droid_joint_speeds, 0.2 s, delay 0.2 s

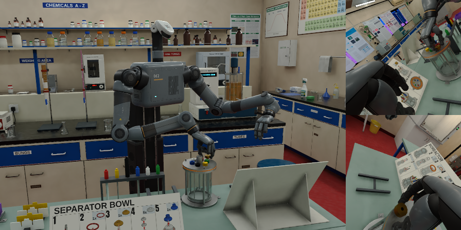R joints 5 18 -56 118 -6 -73 34, 414 36 215, 1 0 -100, 88 47 1, 19, tips 17 22 124, 26 71 125, 6 44 73, -13 41 65. L joints 7 37 15 93 91 -91 -68, 510 342 281, 11 -33 -94, -31 88 -35, 33, tips 17 -22 123, 26 -71 124, 6 -71 124, -13 -40 67. Torso joints 829. Base. Camera 1495 -996 730, -78 59 -20, 61 79 -2

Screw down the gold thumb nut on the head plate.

[0.28, -0.16, 0.12, -0.33, 0.20, 0.02, -0.06, 0.82, 0.000, 0.000, 0.000, 0.001, -0.013, 0.000, 0.000, 0.000, 0.000, 0.000, 0.000, 0.000, 0.03, 0.01, 0.00, -0.07, 0.01, -0.01, -0.03, 0.66, 0.000, 0.000, 0.000, 0.000, 0.000, 0.000, 0.000, 0.000, 0.000, 0.000, 0.000, 0.000, 0.000, 0.001, 0.000, 0.00]
